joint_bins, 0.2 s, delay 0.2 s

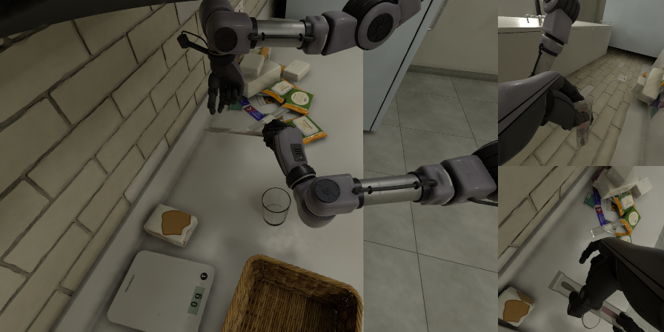R joints 50 -8 48 -6 -99 121, 661 -185 1156, 25 53 -81, -35 -73 -59, 38, tips 15 10 116, 24 83 116, 5 44 74, -11 40 66, -27 38 60. L joints 20 -10 66 93 -73 -125, 540 -90 1140, 49 -78 -38, 24 54 -80, 4, tips 15 -37 125, 21 -57 125, 5 -56 125, -12 -43 56, -28 -40 51. Torso joints 734. Base. Camera 648 361 1587, -8 -63 -77, -99 14 -2

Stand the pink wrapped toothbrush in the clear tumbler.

112 132 141 112 136 98 89 128 130 126 128 126 126 128 128 128 128 128 128 128 128 128 128 133 145 114 122 174 0 128 128 128 128 128 128 128 128 128 128 128 128 128 128 128 128 128 128 128
